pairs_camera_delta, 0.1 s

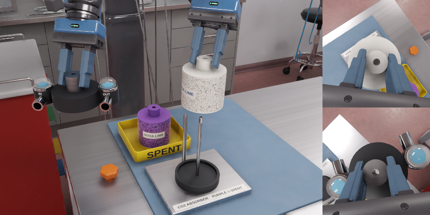R -179 -55 697, -12 99 -2, -97 -11 20, 35. L 89 -96 685, -21 98 -3, -92 -19 33, 34. Base. Camera 555, 0 -87 -49

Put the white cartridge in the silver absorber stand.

R: position x=+0 y=-3 z=+1 rotation rx=-0.1 ry=+0.0 rz=+0.0 grip=-11 | L: position x=-3 y=+11 z=-20 rotation rx=-0.3 ry=-0.1 rz=+0.0 grip=-15 | base forward=+0 left=+0 turn_left=+0.0
